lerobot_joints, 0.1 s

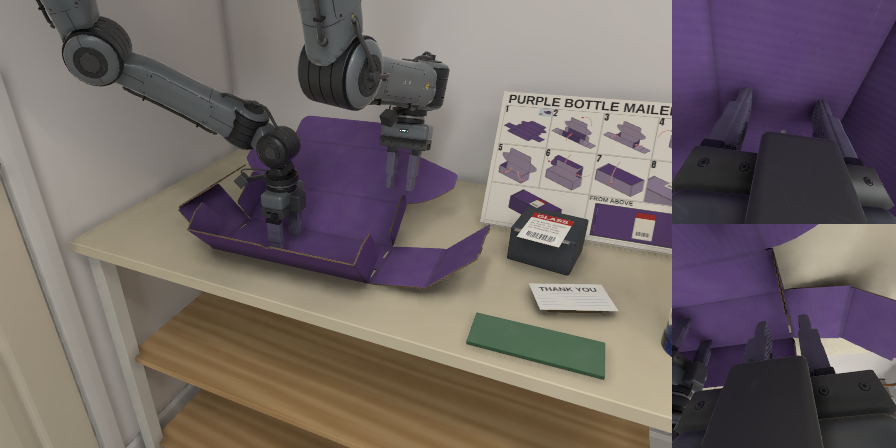R joints 11 -2 9 70 -44 -99 32, 412 -227 134, -28 0 -96, 6 -100 -2, 32. L joints 14 3 -61 58 -27 -60 -4, 293 -16 15, 0 0 -100, -100 -4 0, 68. Torso joints 762. Base. Camera -510 -564 567, 78 41 -47, 45 -89 -3
{"right_j1.pos": 10.9, "right_j2.pos": -2.3, "right_j3.pos": 9.1, "right_j4.pos": 69.9, "right_j5.pos": -43.7, "right_j6.pos": -98.7, "right_j7.pos": 32.4, "right_grip.pos": 34, "left_j1.pos": 13.7, "left_j2.pos": 3.0, "left_j3.pos": -60.8, "left_j4.pos": 58.1, "left_j5.pos": -27.1, "left_j6.pos": -59.6, "left_j7.pos": -3.8, "left_grip.pos": 72, "t1.pos": 762.0, "forward.pos": 0.0, "left.pos": 0.0, "turn_left.pos": 0.0}

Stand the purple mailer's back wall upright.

{"right_j1.pos": 19.6, "right_j2.pos": -0.2, "right_j3.pos": 7.2, "right_j4.pos": 54.3, "right_j5.pos": -40.1, "right_j6.pos": -97.0, "right_j7.pos": 30.1, "right_grip.pos": 34, "left_j1.pos": 13.8, "left_j2.pos": 2.8, "left_j3.pos": -61.2, "left_j4.pos": 56.8, "left_j5.pos": -26.5, "left_j6.pos": -58.9, "left_j7.pos": -3.9, "left_grip.pos": 72, "t1.pos": 761.5, "forward.pos": -0.2, "left.pos": 0.1, "turn_left.pos": 0.0}
